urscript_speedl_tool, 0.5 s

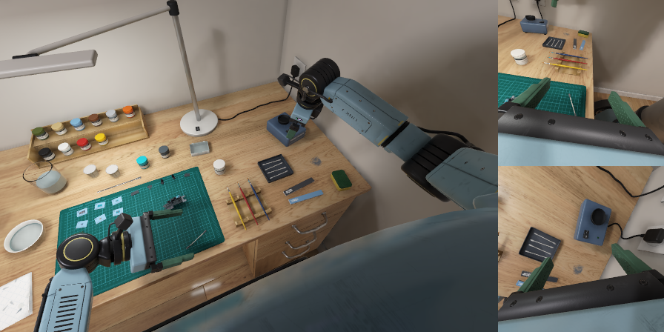R 154 486 555, -4 93 38, 42 -33 85, 110. L -168 559 210, 83 42 37, 38 6 -92, 110. Camera 660, 0 80 61, 100 0 0

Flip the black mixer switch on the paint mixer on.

halt
